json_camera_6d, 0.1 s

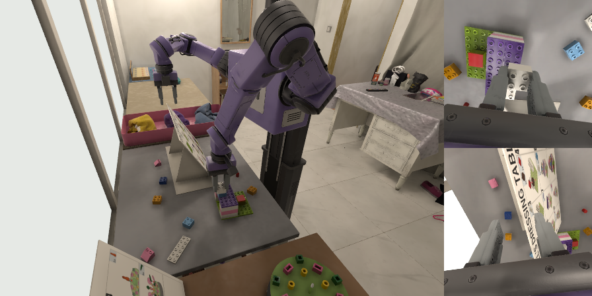R -233 -206 948, 0 85 53, 97 -12 21, 47. L -4 139 782, -1 85 52, -97 11 -20, 30. Base. Camera 667, 0 -85 -53
{"right": {"position": [-0.233, -0.206, 0.948], "rotation": [-0.241, -0.511, 0.825, 0.971, -0.124, 0.206], "gripper": 0.047}, "left": {"position": [-0.004, 0.139, 0.782], "rotation": [0.229, 0.512, -0.828, -0.973, 0.113, -0.199], "gripper": 0.030}, "base": [0.000, 0.000, 0.000]}

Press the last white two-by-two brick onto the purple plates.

{"right": {"position": [-0.234, -0.205, 0.948], "rotation": [-0.240, -0.510, 0.826, 0.971, -0.124, 0.205], "gripper": 0.047}, "left": {"position": [0.007, 0.152, 0.790], "rotation": [0.240, 0.511, -0.825, -0.971, 0.126, -0.204], "gripper": 0.021}, "base": [0.000, 0.000, 0.000]}
